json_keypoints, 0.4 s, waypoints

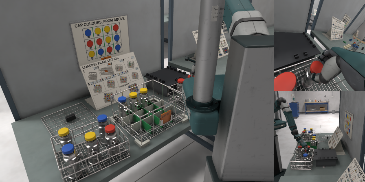R 655 62 899, 10 28 -95, 95 -32 0, 39, tips 16 19 124, 24 73 125, 6 73 125. Base. Camera -559 307 1443, 88 9 -46, 7 -100 -6
{"arm": {"points": [643.6, 27.8, 1013.6, 627.1, 71.0, 899.0, 683.3, 52.3, 899.2], "thumb": [16.2, 18.6, 123.8], "index": [23.6, 73.1, 125.3], "middle": [6.1, 72.7, 125.0]}, "base": [0.0, 0.0, 0.000]}

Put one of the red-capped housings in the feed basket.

{"arm": {"points": [624.9, 11.6, 1003.4, 634.0, 71.8, 897.6, 672.7, 49.8, 897.8], "thumb": [16.3, 26.6, 122.8], "index": [22.9, 68.0, 124.5], "middle": [6.1, 69.5, 124.2]}}
